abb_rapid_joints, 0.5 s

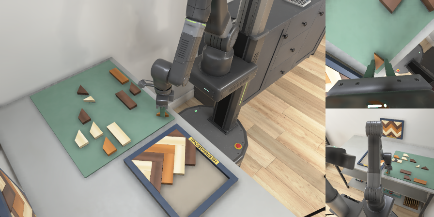R joints -17 41 112 0 28 61, 430 43 33, 0 0 -100, -69 -72 0, 26. Torso joints 460. Base. Camera 889 605 855, -42 -52 -74, -78 63 0
MoveAbsJ [-16.8,40.7,111.6,0.0,27.5,60.7], vmax, fine, tool0;
g_MoveTo 26.1;
Set_torso [459.8];
Set_base [0.0,0.0,0.0];

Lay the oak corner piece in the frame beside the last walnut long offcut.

MoveAbsJ [-21.8,35.2,109.3,0.0,35.4,49.9], vmax, fine, tool0;
g_MoveTo 17.2;
